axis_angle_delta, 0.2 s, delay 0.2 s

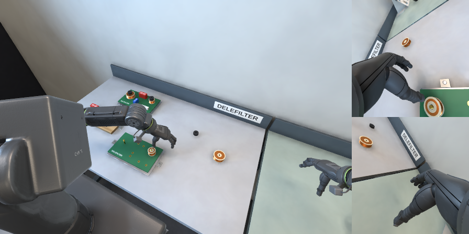R 524 -473 153, 0 0 -100, 86 50 0, 81, tips 13 -10 103, 18 89 104, 3 90 105, -11 90 102, -24 88 86. L 445 67 81, -1 1 -100, -50 86 1, 65, tips 13 -1 105, 20 -78 105, 5 -78 106, -8 -34 56, -18 -33 50. Base. Camera 63 -176 731, 62 30 -72, 46 -89 2

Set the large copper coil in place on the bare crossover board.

right position: 0.0 -0.1 -0.1; rotation: 1.00 0.04 0.05 0.1
left position: 6.1 -12.8 -0.1; rotation: -0.72 -0.69 0.05 0.4; gripper: 6.7; thumb: 0.0 0.1 0.0; index: 0.0 -0.1 0.0; middle: 0.0 -0.1 0.0; little: 0.0 0.0 0.0
base: 0.0 0.0 0.0
